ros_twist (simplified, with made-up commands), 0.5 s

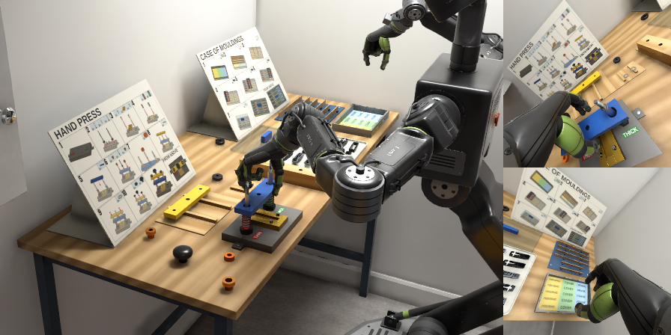R 342 -419 232, 0 1 -100, 94 -34 0, 27, tips 15 18 125, 15 75 126, 7 44 74, -10 40 66, -21 39 60. L 397 307 104, -1 4 -100, -100 -3 0, 56, tips 15 -12 124, 24 -82 125, 7 -82 125, -10 -40 64, -22 -39 57. Base. Camera -184 1580 828, 39 -81 -43, -90 -44 2

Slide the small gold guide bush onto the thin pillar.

right_twist: {linear: {x: 0.000, y: 0.000, z: 0.000}, angular: {x: 0.00, y: 0.00, z: 0.00}}
right_gripper: {position: 0.027}
right_thumb: {thumb_x: 0.000, thumb_y: 0.000, thumb_z: 0.000}
right_index: {index_x: 0.000, index_y: 0.000, index_z: 0.000}
right_middle: {middle_x: 0.000, middle_y: 0.000, middle_z: 0.000}
right_ring: {ring_x: 0.000, ring_y: 0.000, ring_z: 0.000}
right_little: {little_x: 0.000, little_y: 0.000, little_z: 0.000}
left_twist: {linear: {x: -0.001, y: -0.001, z: 0.139}, angular: {x: 0.00, y: 0.00, z: 0.00}}
left_gripper: {position: 0.055}
left_thumb: {thumb_x: 0.000, thumb_y: 0.000, thumb_z: 0.000}
left_index: {index_x: 0.000, index_y: 0.000, index_z: 0.000}
left_middle: {middle_x: 0.000, middle_y: 0.000, middle_z: 0.000}
left_ring: {ring_x: 0.000, ring_y: 0.000, ring_z: 0.002}
left_little: {little_x: 0.002, little_y: 0.000, little_z: 0.003}
cmd_vel: {linear: {x: 0.000, y: 0.000}, angular: {z: 0.000}}
